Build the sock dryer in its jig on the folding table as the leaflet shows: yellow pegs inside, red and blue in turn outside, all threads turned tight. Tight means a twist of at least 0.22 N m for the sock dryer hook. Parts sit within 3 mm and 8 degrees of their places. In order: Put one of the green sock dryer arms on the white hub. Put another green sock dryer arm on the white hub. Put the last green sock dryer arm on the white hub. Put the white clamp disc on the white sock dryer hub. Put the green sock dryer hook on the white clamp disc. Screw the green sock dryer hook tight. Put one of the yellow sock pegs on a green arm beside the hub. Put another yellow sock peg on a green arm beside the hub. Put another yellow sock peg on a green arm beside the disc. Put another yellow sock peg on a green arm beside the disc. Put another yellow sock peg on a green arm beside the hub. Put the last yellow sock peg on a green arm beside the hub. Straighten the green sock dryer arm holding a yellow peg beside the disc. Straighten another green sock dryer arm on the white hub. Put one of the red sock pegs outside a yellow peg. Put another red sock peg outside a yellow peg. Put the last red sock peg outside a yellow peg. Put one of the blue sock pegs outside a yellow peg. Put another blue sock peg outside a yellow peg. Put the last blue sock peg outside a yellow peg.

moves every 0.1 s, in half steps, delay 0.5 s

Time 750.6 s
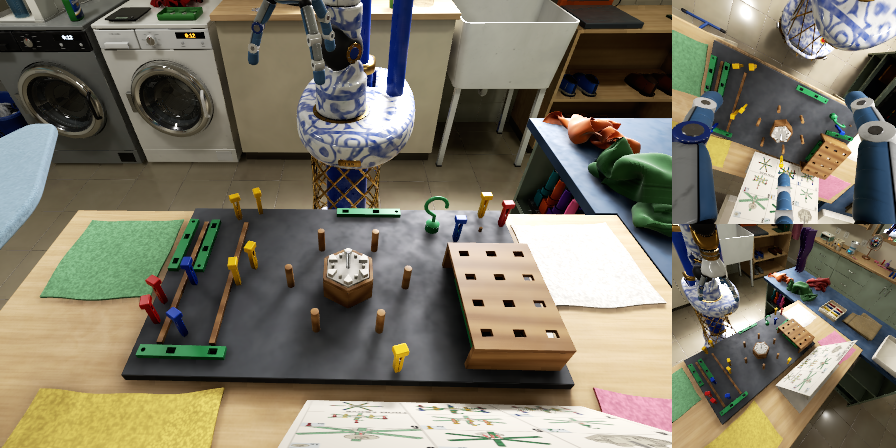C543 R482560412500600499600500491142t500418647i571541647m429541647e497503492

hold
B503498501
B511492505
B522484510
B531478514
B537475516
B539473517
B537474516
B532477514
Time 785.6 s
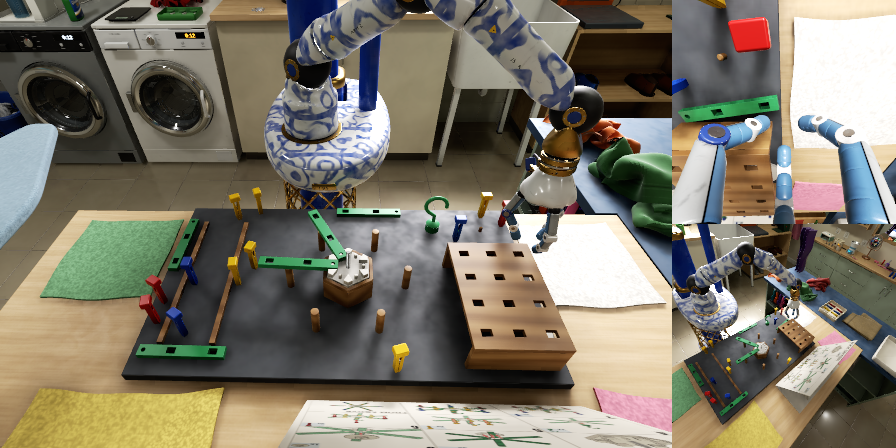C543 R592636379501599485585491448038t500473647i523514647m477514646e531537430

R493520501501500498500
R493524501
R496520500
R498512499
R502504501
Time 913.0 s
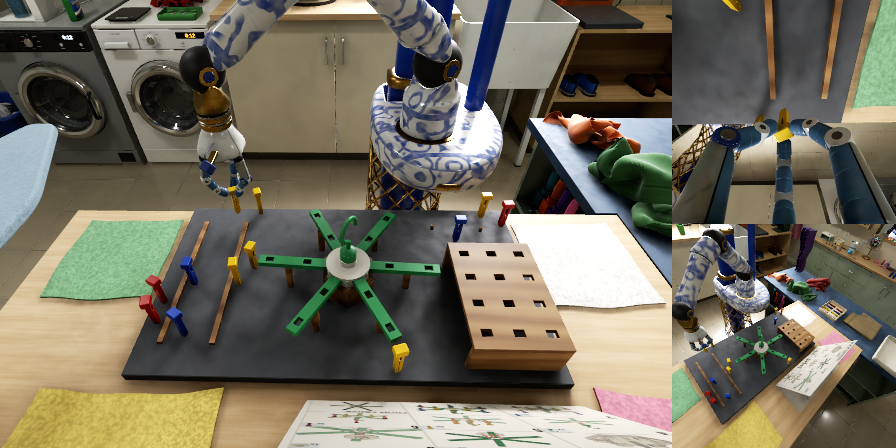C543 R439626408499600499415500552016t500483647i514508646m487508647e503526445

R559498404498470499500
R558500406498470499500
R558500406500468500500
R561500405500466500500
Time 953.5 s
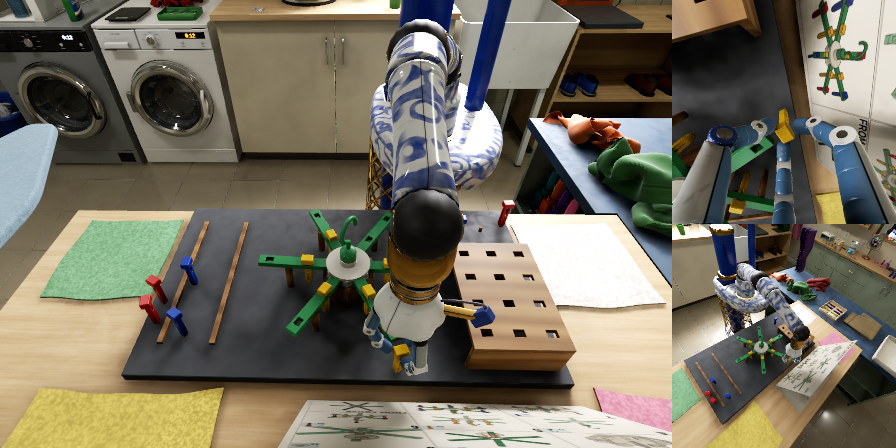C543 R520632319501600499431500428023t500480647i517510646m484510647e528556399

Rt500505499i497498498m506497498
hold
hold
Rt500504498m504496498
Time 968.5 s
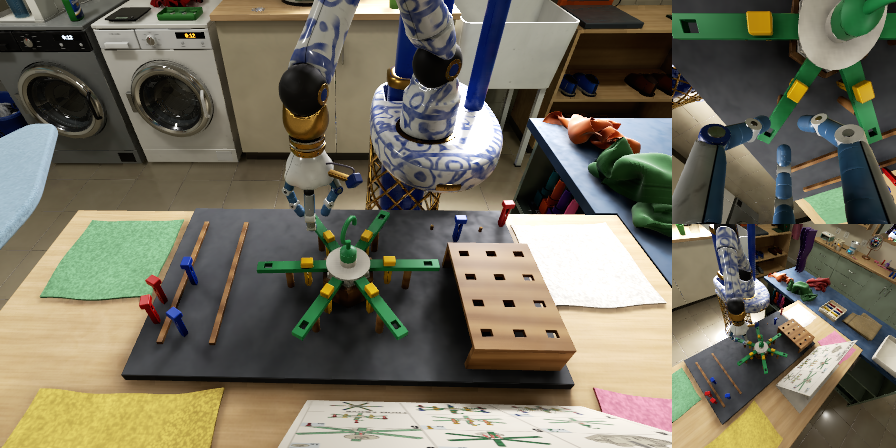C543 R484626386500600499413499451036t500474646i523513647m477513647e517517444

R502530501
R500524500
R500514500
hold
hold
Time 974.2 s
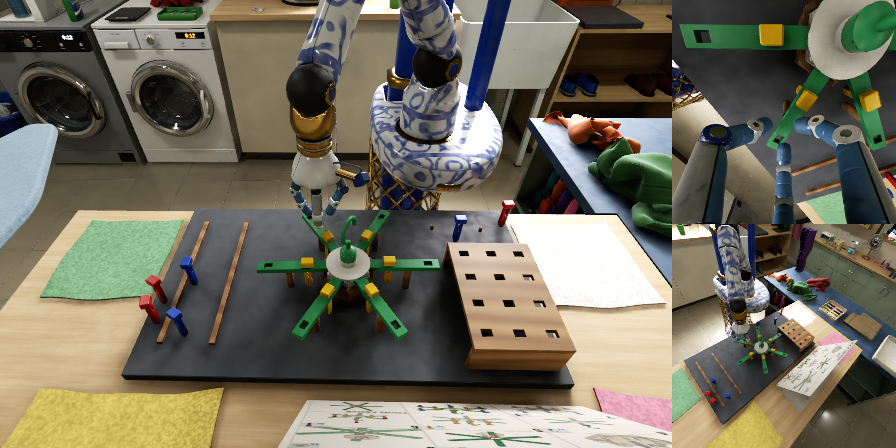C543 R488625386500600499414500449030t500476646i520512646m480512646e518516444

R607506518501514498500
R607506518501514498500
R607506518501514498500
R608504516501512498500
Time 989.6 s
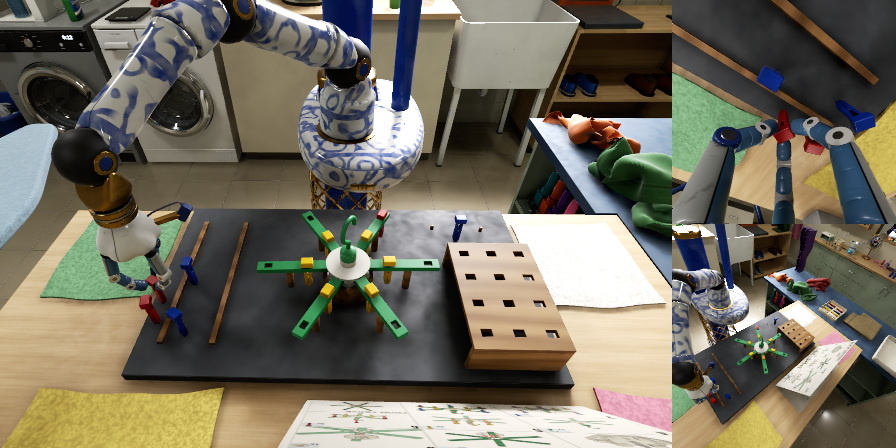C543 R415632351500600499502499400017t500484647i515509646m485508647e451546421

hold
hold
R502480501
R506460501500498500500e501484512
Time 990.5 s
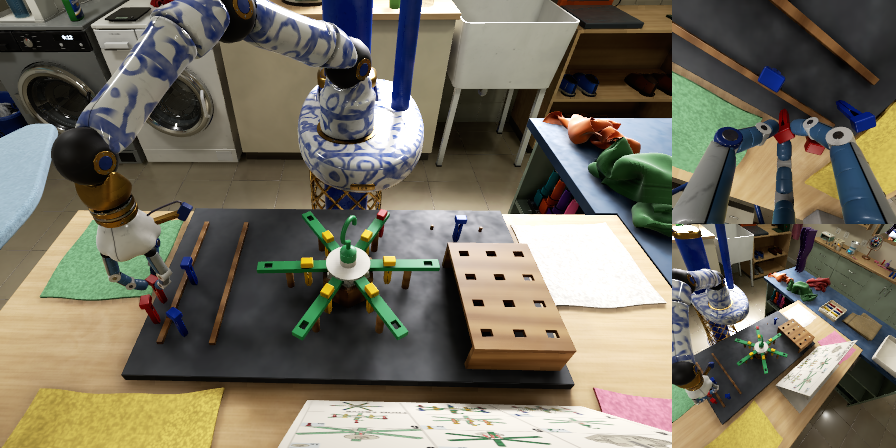C543 R415631351500600499502499400016t500485647i515509646m486509647e451545421

R601480517501468498500
R606488517501466498500
R603490518501466498500
R597494517501470498500m507494496
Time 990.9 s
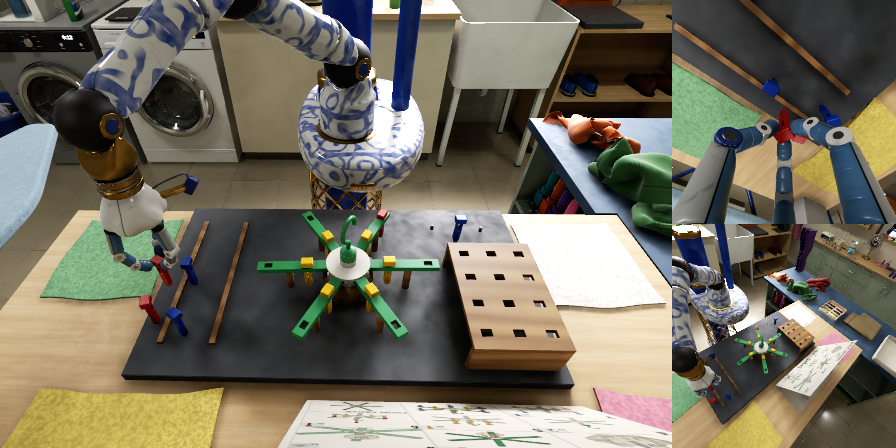C543 R423619353499600498512498401016t500485647i515509646m486509647e455536426

R587498514501472498500
R566504511503478499500
R544510506501486498500
R522510504501494498500
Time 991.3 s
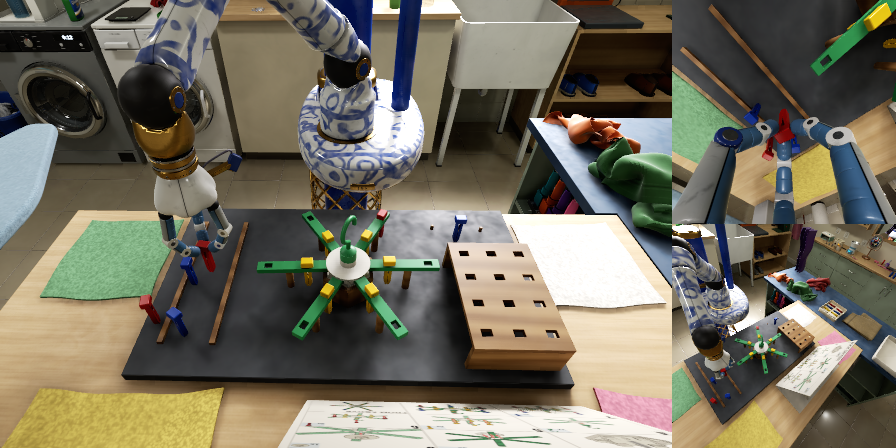C543 R443614356500600498534498406016t500485647i515509646m486509647e464525431

hold
hold
hold
R500506500
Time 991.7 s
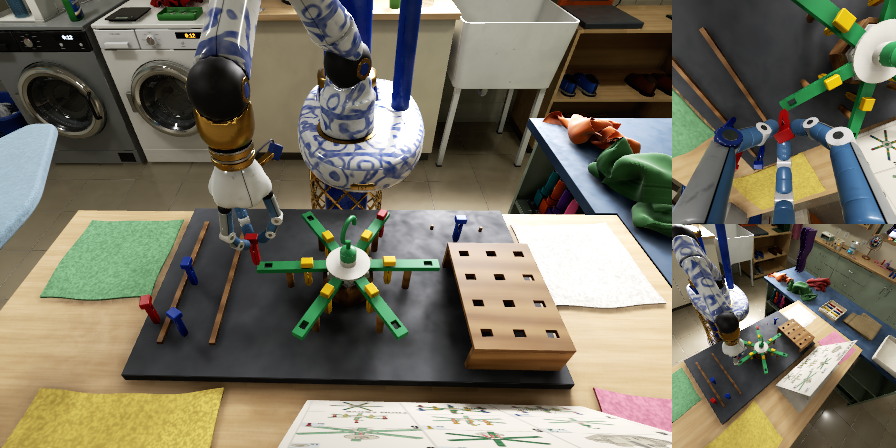C543 R460613359500600498551498414016t500485647i514509646m486508647e470519434

R501516498501500503500
R501528498
R500538500e487514489
R499548502
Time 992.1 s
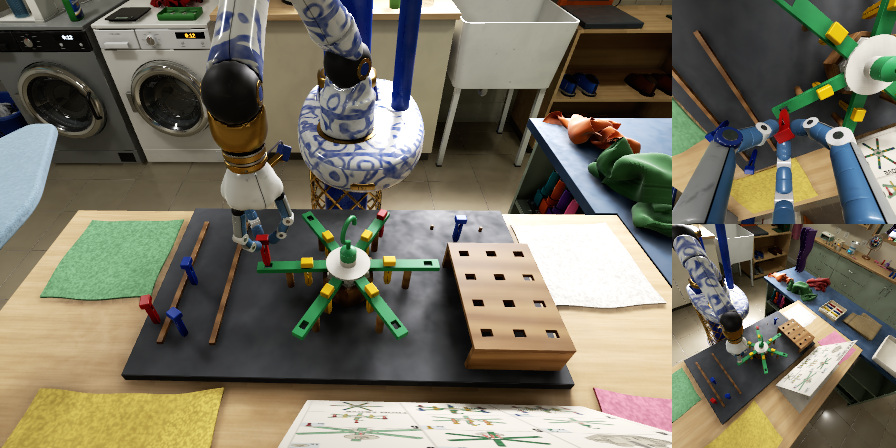C543 R464615360500600499555499416016t500485647i514509646m486508647e471519434

R501552503
R502542501
R500526500t500505498i496497498m505496497
R500512500t500502499i499499499m502498499
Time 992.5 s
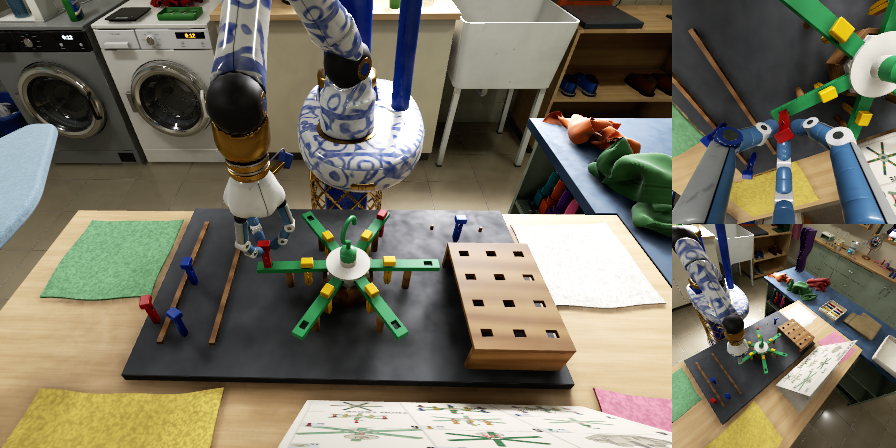C543 R464619360499600499555500416016t500485647i514508646m486508647e471520433

Rt500499500i501500500m499500500
Rt500499500i501501500m499501500
Rt500498500i502501500m498501500
Rt500498500i503502501m498501500
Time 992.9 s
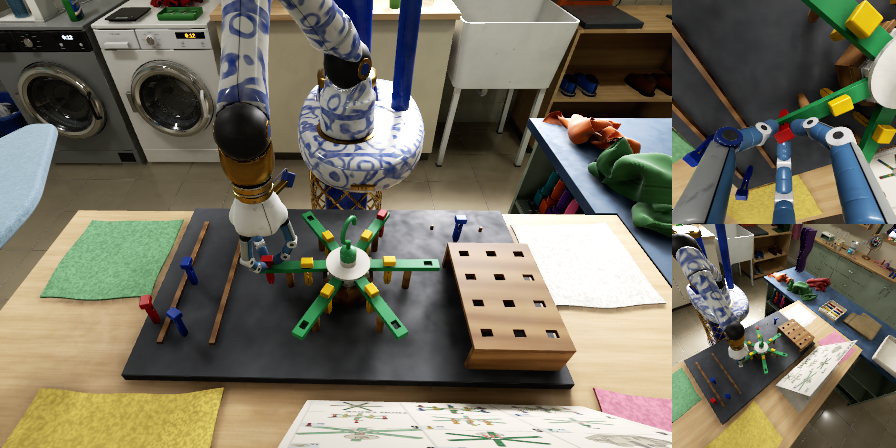C543 R464629360499600499554500416016t500485647i514508646m486508647e468524429

Rt500494500i506504501m496502500
Rt500494500i508505501m496502500
Ri508505501
Ri507504501
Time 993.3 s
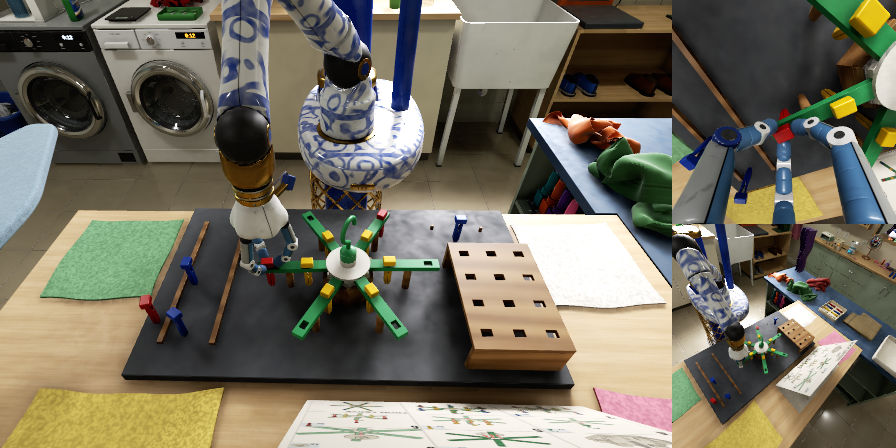C543 R464630360499600499555500416019t500483647i515509646m484509647e468524429

Ri506503501
Rt500500499
hold
hold
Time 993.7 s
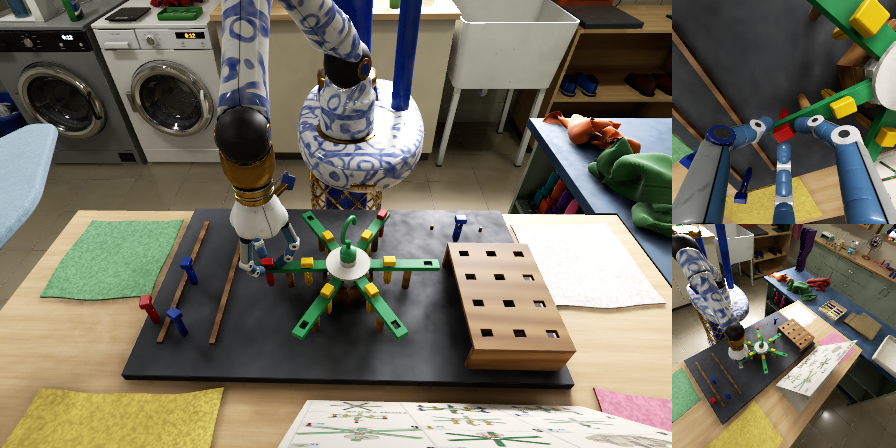C543 R464630360499600499555500416030t500477647i520512646m480511647e468524429

Ri502501500
R500498500i501500500
R492482498500502500500i500500501
R479464492500504500500i498499501
R453462481500508500500i496498500
R426470470500514500500
R406486464500518500500
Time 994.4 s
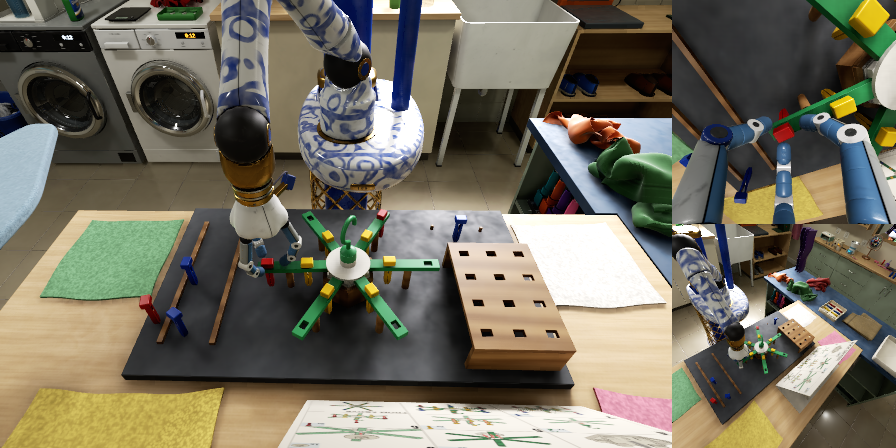C543 R464630360499600499555500416035t500476646i525514646m479512647e468524429

R396500462500520500500i498499500
R394510458500522500500
R392514457500522500500
R394514458499520502500
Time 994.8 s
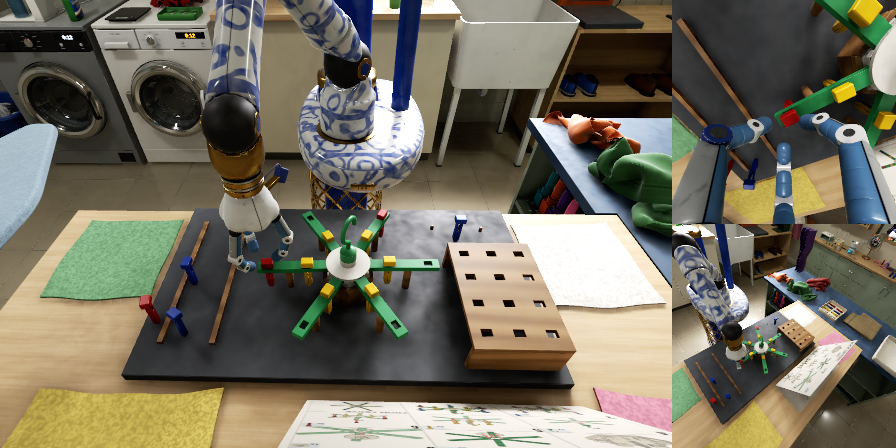C543 R460624358499600499552500415034t500476646i524514647m479512647e467524430

R400512459497520501500
R420510467497516501500
R445508477499512502500
R472504488
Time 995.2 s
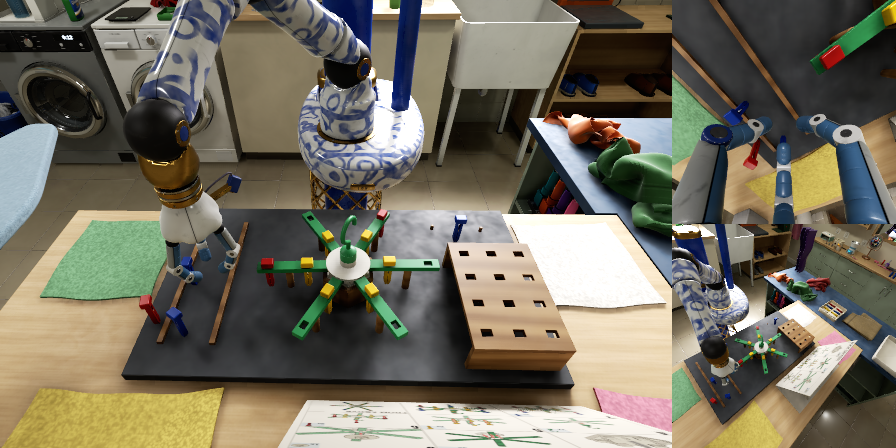C543 R439623350500600500539500408032t500476646i521512647m479512647e459534424

R491502496
R498500499
hold
hold
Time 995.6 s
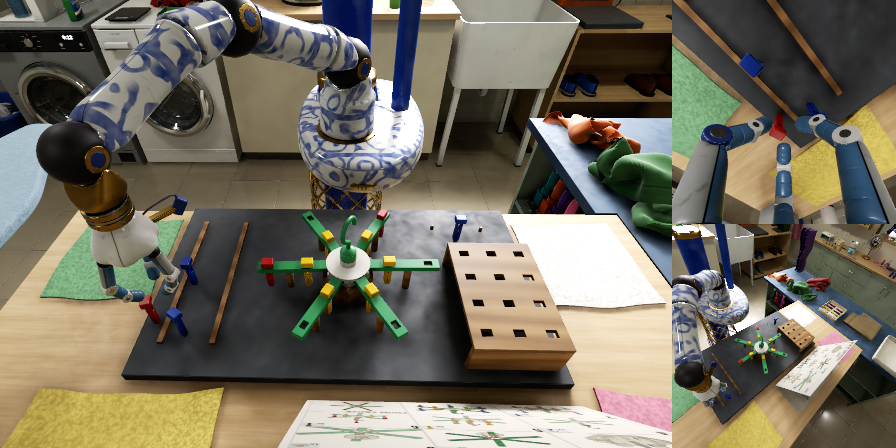C543 R419625342502600499526499404032t500476646i521512647m479512647e453551415

R502514501
R501528503
R501532503
R502526501
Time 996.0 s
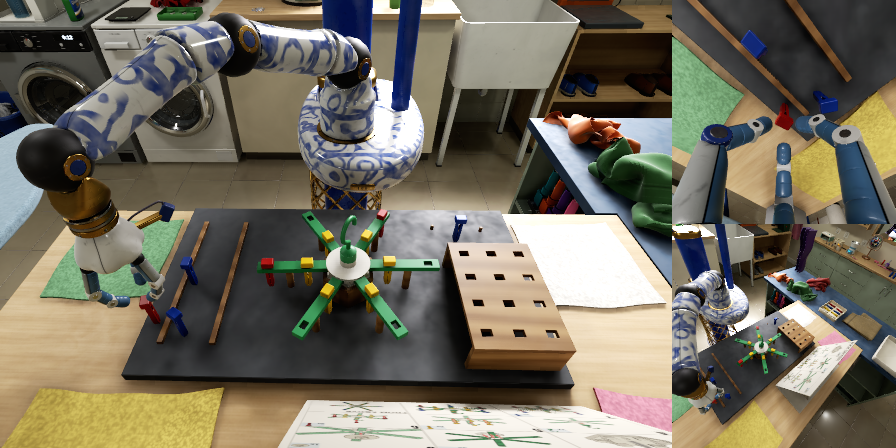C543 R415625341501600499524499403032t500476646i521512647m479512647e452556412

R500514500
hold
R500500500
Rt500504501i495497500m505497500
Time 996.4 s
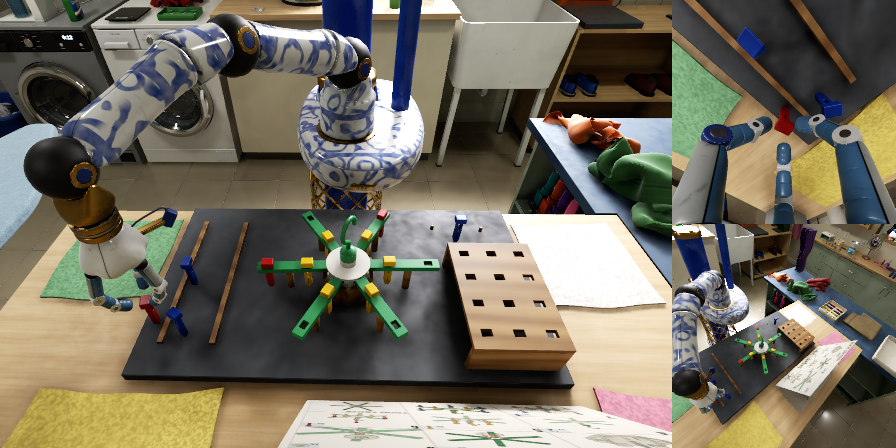C543 R415629341500600499524499403032t500476646i521512647m479512647e452557412

hold
Rt500505500i495497500m505497500
Rt500506500i495497500m506497500
Rt500506500i495497500m506497500
Rt500506500i497498500m503498500
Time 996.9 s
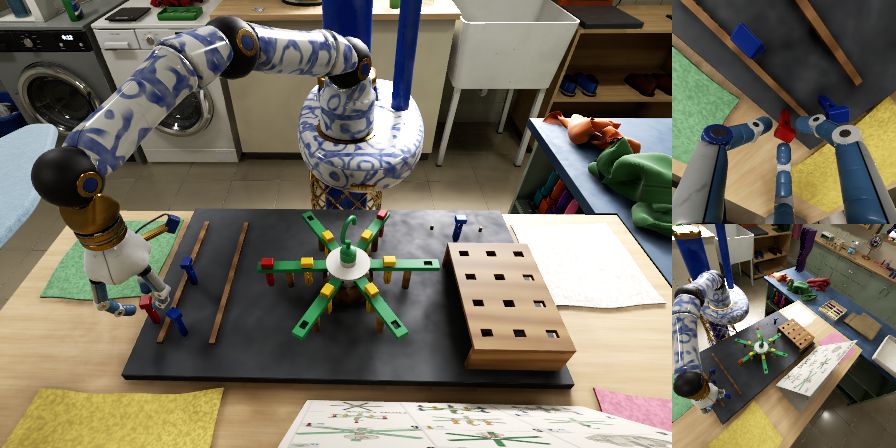C543 R415632341500600499524499403032t500476646i521512647m479512647e452557412

Rt500503498i495497497m505497497
R500500500500498500500t500505496i491495494m509495494
Rt500504497i491495495
Ri492496496m508496496
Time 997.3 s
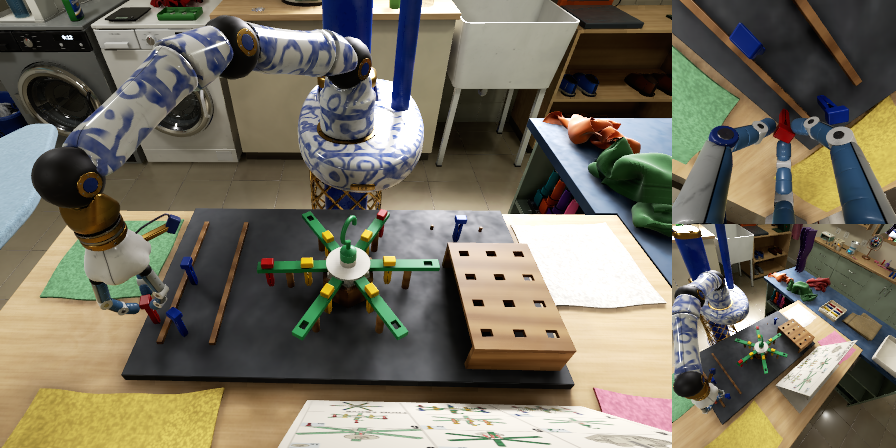C543 R415632341500600499524499403021t500481647i516509647m484509647e452557412

hold
Ri492497497
hold
R502490501
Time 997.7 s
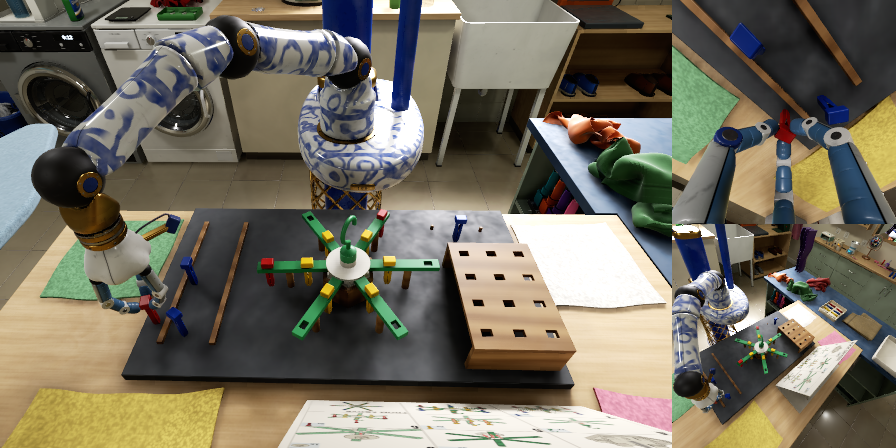C543 R415632341500600499524499403016t500484647i514508647m486508648e452557412

R502470501499500502500
R507446499
R514428498497500501500
R531424496497498501500
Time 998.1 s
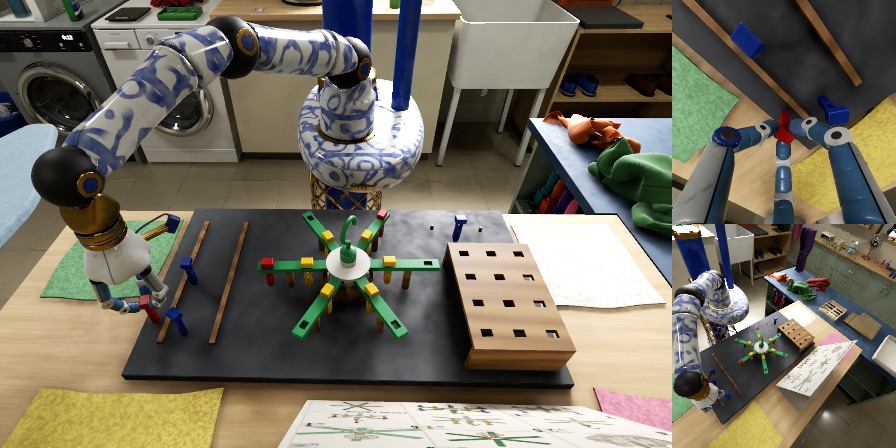C543 R415632341500600499525499403015t500484646i514507647m486507647e452557412

R551428496e520452514
R572442494500496500500
R588460490500492500500
R602476488500492500500i492497496m508498496
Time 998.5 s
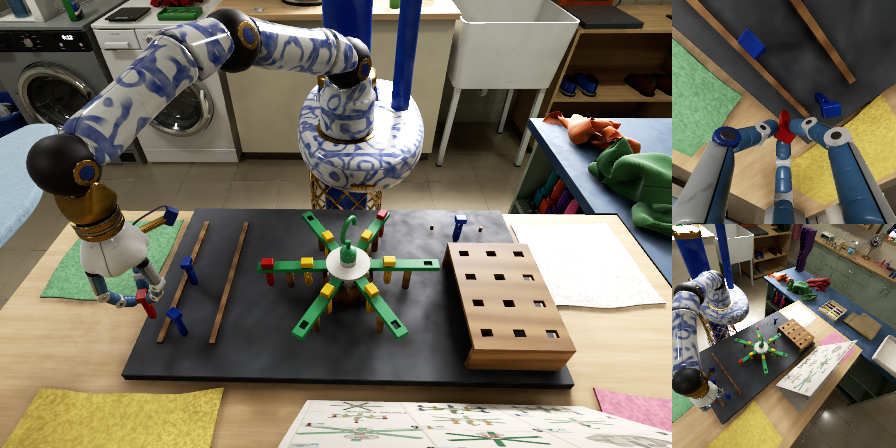C543 R415628341500600499525499403015t500484646i514508647m486507647e453554413

R611490488501492498500
R613498489501492498500
R611500488501492498500
R612498487501492498500
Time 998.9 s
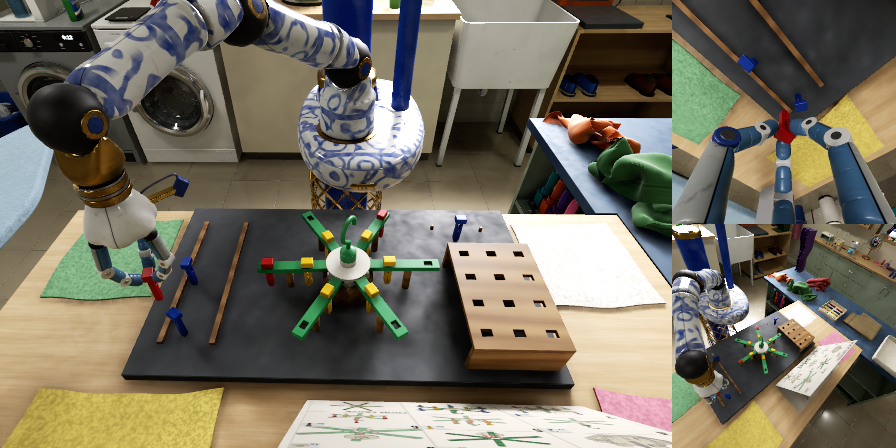C543 R426612340499600497527498404015t500484646i514508647m486507647e457544416

R614498488501492498500
R614498488501492498500
R613500489501492498500
R611500488501492498500e537502485
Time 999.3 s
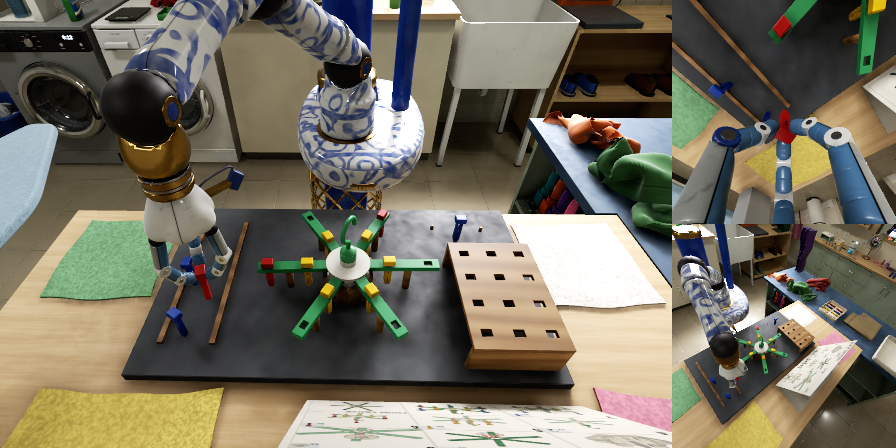C543 R448609337499600497532498405015t500484646i514508647m486508646e466535417

R611500488500492500500e538506481
R609500488500492500500e542508479
R609502488501492498500
R602506488501492498500
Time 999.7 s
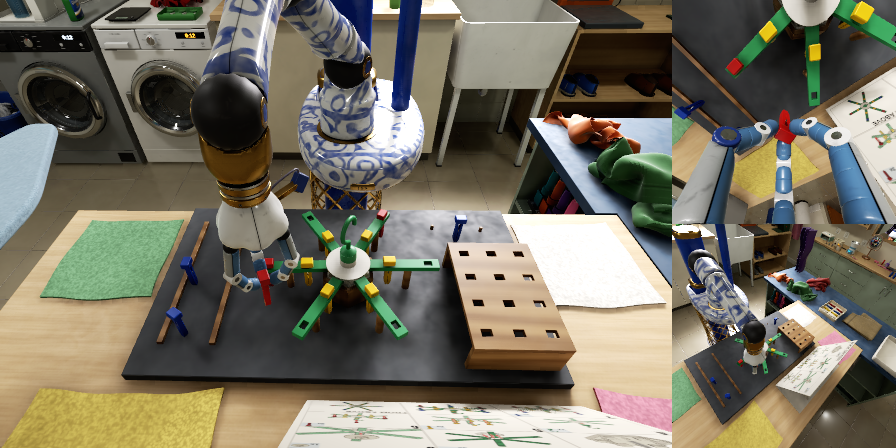C543 R472609334500600498538498407015t500484646i514508647m486508646e476532416

R592512490501492498500
R575520493
R552528495500496500500
R526526497
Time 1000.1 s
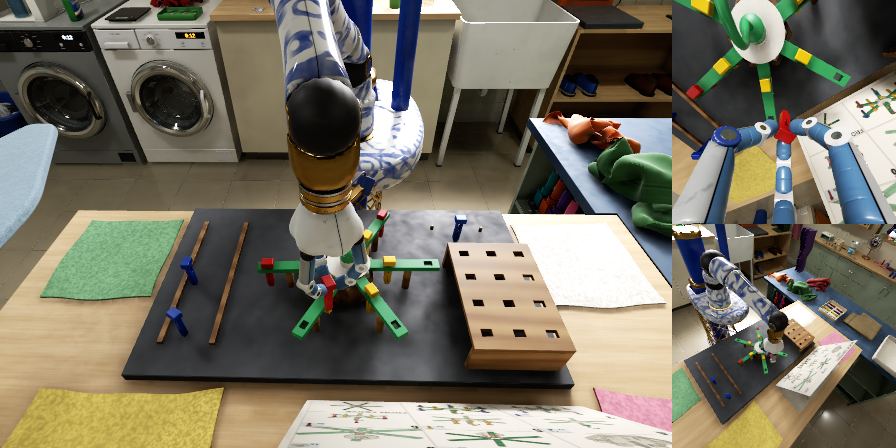C543 R493609332500600498542499409015t500484646i514508647m486508646e484532412

R509514500
hold
R500498500i491498496
hold
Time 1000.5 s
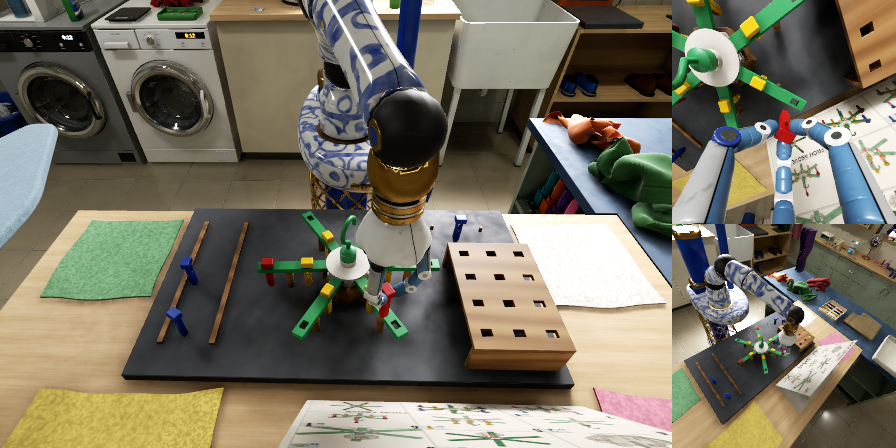C543 R516611330500600499548499412015t500484646i514508647m486508646e493536407

R500502500499500497500
R499508502500502496500
R499518502500502496500
R499532502
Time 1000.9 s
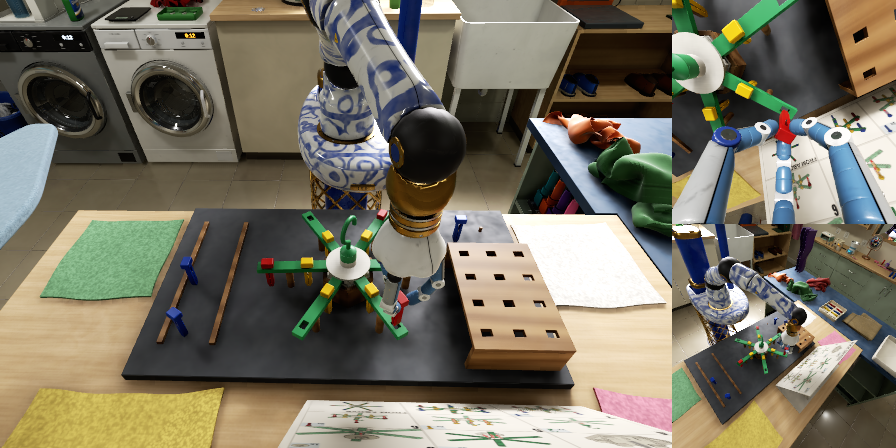C543 R519615330500600499549499413015t500484646i514508647m486508646e495537406

R499542502
R499552502
R500550500
R500536500
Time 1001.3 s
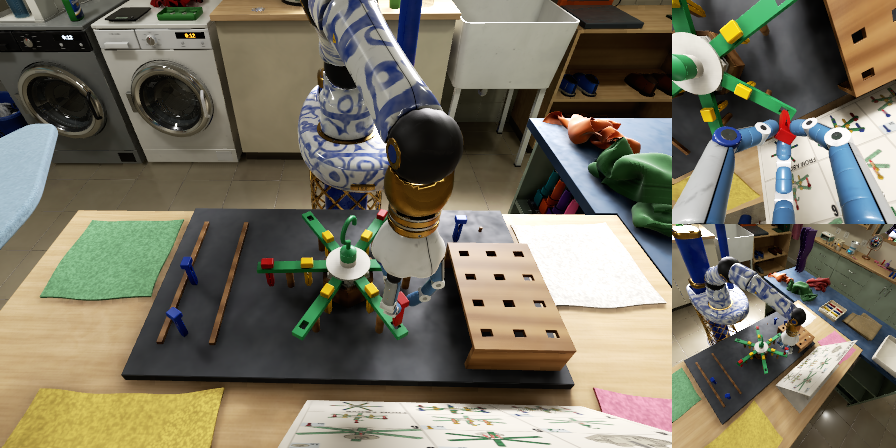C543 R519615330502600499548498412015t500485646i514508647m486508647e494537406

R500520500500500500500t500502499i496498498m504499498
Rt500499500i499500500m501500500
Ri501500500m499500500
Rt500498500i501501500m499501500
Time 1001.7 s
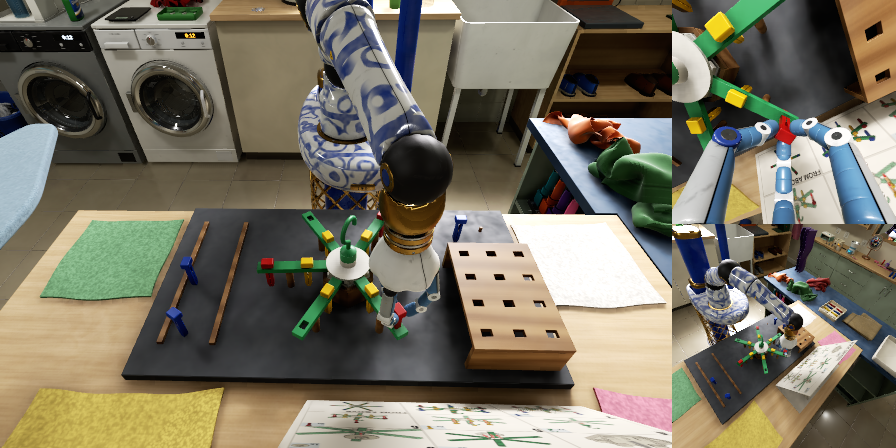C543 R519624330503600499548498412015t500485646i514508647m486508647e494539405

Rt500497500i502501499m498501499
Rt500496500i502502499m498502499
Rt500492501i505503500m495503500
hold
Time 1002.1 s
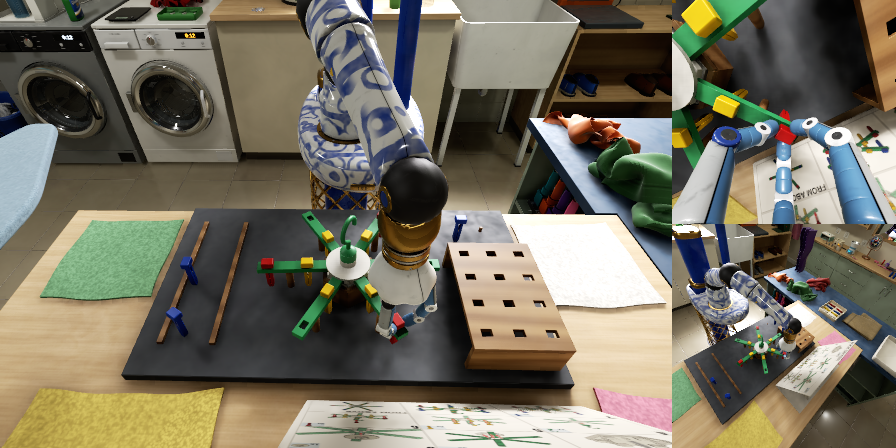C543 R519629330503600499548498412017t500484646i514509647m485508647e494541403

hold
Rt500497500
Ri501500500
hold
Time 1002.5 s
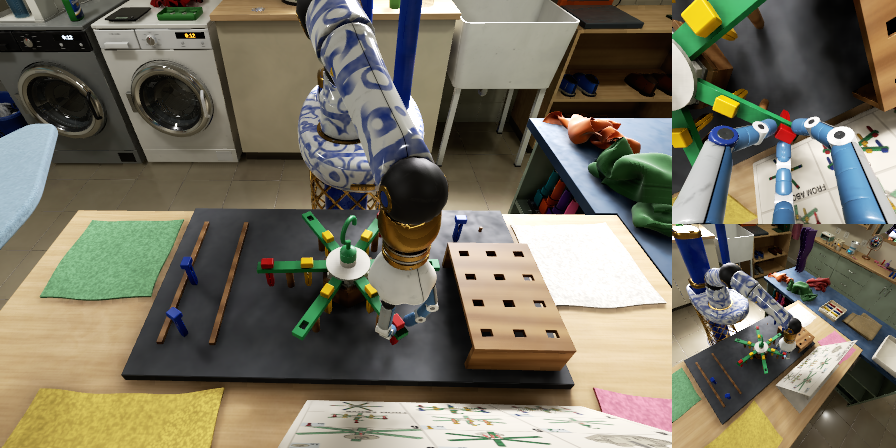C543 R519629330503600499548498412021t500482646i516510646m484509646e494541403

hold
R493480501500498500500
R479462501500496500500
R449458504500492500500t500501501
R421466505500490500500t500502500
R402482504500486500500
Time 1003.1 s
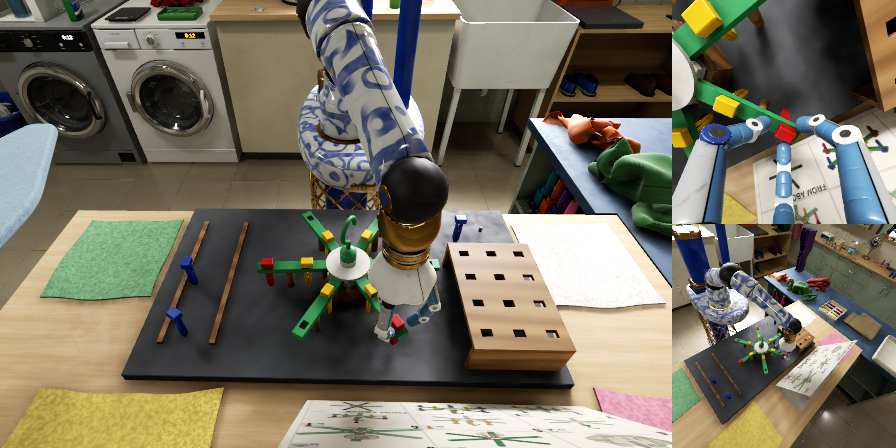C543 R519629330503600499548498412033t500475646i521512647m479512647e494541403

R393494504500484500500e444498514
R387504506501482503500e440506512
R385506507501482503500
R385508507499484502500
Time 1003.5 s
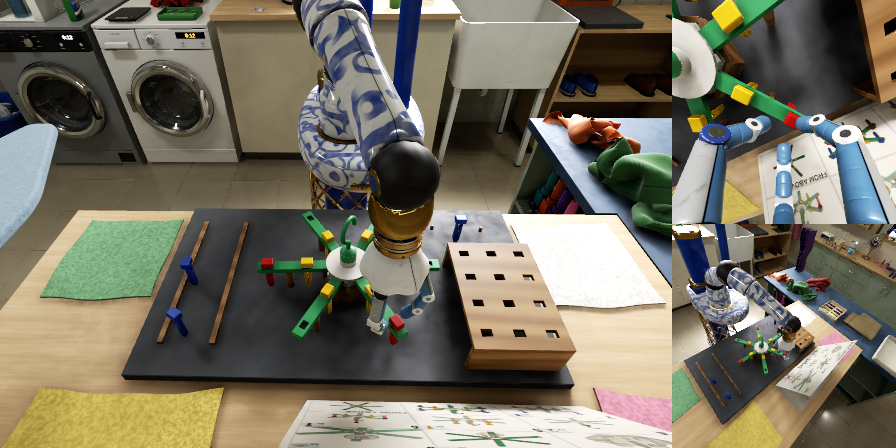C543 R514623330503600499551498414033t500474647i521512647m479512647e491539406

R383508506500484500500
R383508506500482500500
R386508505499482502500
R386508505499482502500
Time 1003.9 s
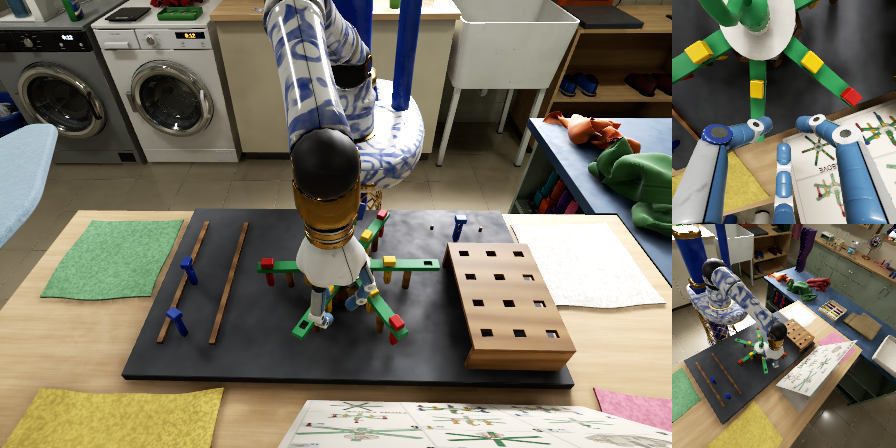C543 R492621331502600499560498420032t500476646i521512647m479512647e480538409

R386506505499484502500
R386508505499484502500
R392508506501484503500
R415506504501488503500
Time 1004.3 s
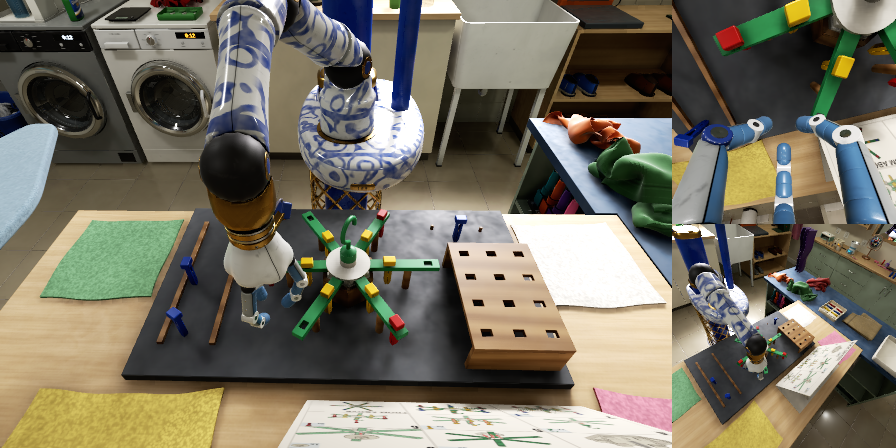C543 R467623332502600499570498428032t500476646i521512647m479512647e469541411

R441504502499492502500
R470502501
R490500502499498502500
hold
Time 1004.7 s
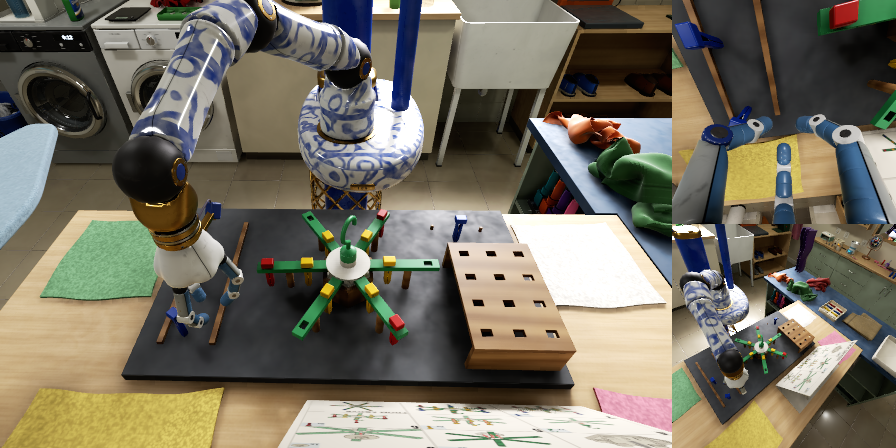C543 R443625334502600499578498438032t500476646i521512647m479512647e459548412

hold
R501514498
R501528498500498500500
R500530500
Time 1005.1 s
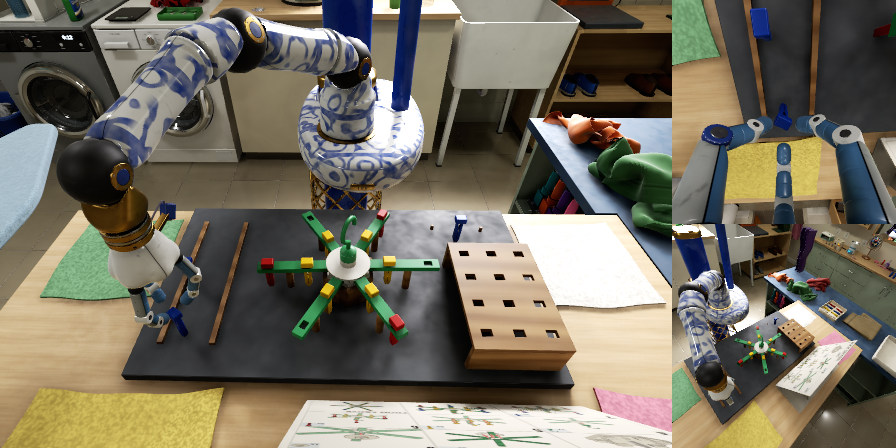C543 R429626334501600499582499443032t500476646i521512647m479512647e455554411

R500524500
R502514501
hold
hold
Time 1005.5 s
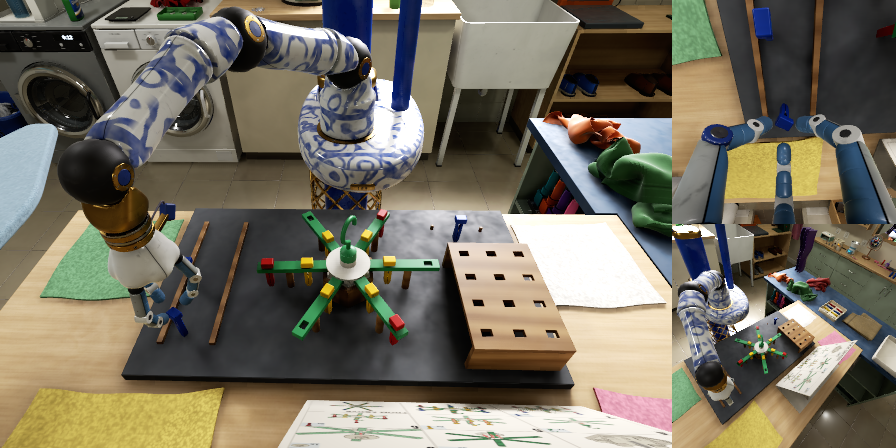C543 R429627335501600499582499443032t500476646i521512647m479512647e455554411

Rt500502500i497498500m503499500
Rt500505500i495497500m505498500
Rm505497500
Rt500505500i495497500m505497500
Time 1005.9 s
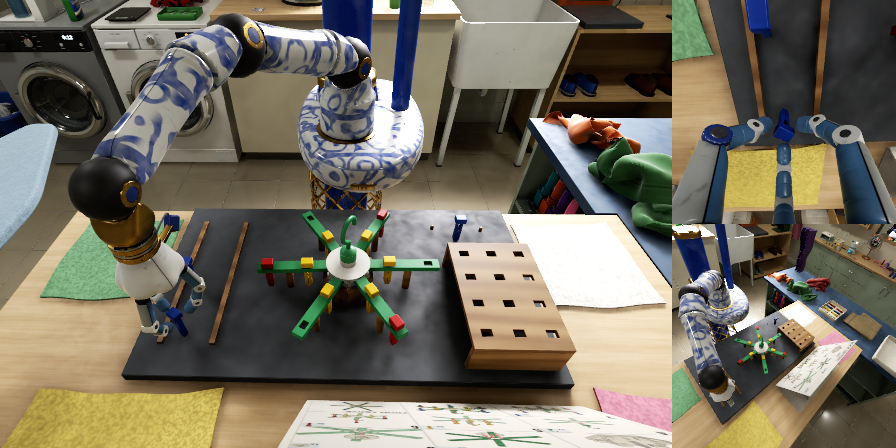C543 R429632334501600499583499444032t500476646i521512647m479512647e455556411

Rt500505500i495497500m505497500
Rt500505500i495497500m505497500
Rt500501500i498498499m502498499
Rt500503498i494496496m507496496
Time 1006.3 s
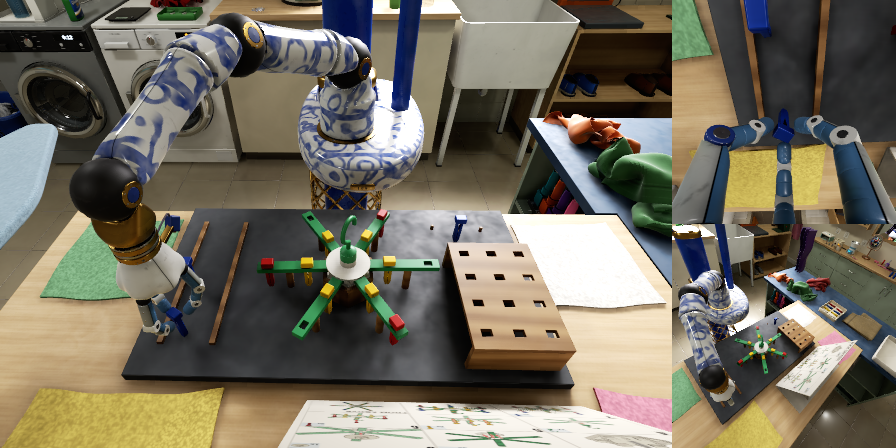C543 R429632334501600499583499444025t500479646i518510647m482511647e455556411

Rt500505497i492496495m508496495
hold
Rm506497497
Ri493497497
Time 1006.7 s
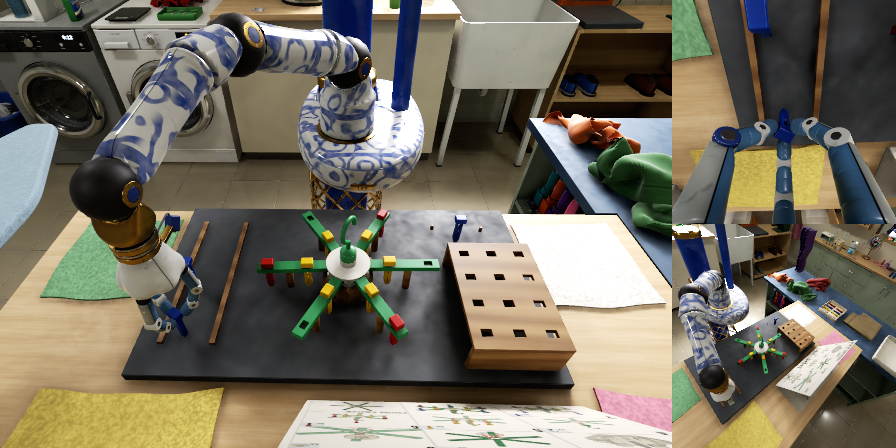C543 R429632334501600499583499444018t500483647i515509648m485509648e455556411

Rm507497497
R500496500
R503480499500504500500
R510462498500510500500
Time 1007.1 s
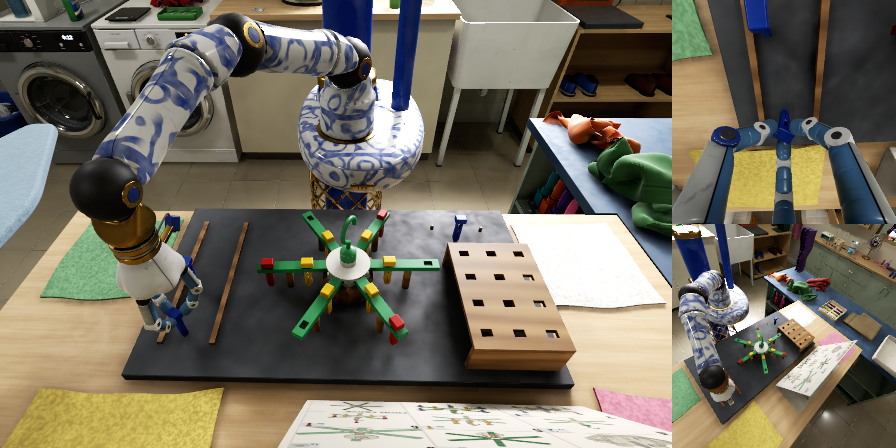C543 R429632334501600499583499444016t500483646i514508646m486508646e455556411

R532450498500526500500
R555448496500544500500
R571456493500558500500e530460504
R580470493501566498500
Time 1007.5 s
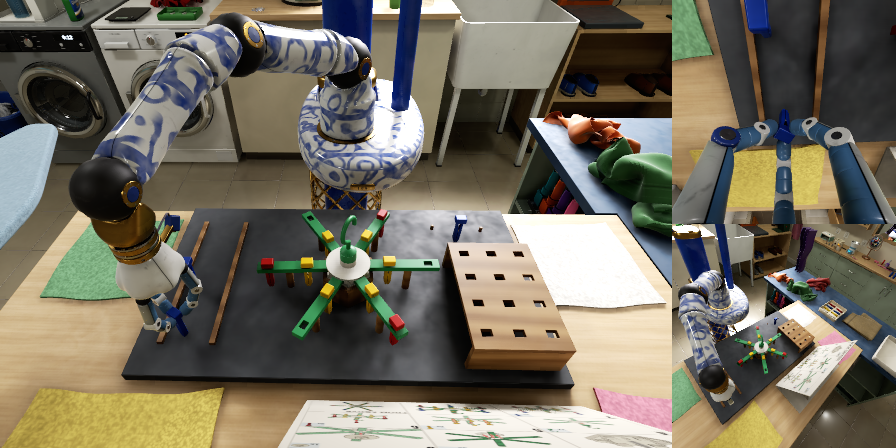C543 R429632334501600499583499444016t500484646i514508646m486508646e455556411

R581480491501568498500
R582482492500568500500
R582482492500566500500
R581484494501568498500
